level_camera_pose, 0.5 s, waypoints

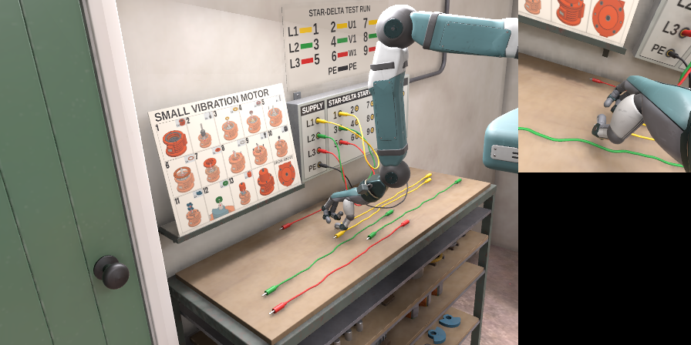R 158 561 1088, -43 89 -16, -52 -9 85, 10, tips 17 29 106, 17 65 108, 7 43 74. Camera 1472, -3 33 94, 100 9 0
R539640522457589484448491585010t500500500i500500500m500500500

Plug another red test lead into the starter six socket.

R518642546457589486453491588010
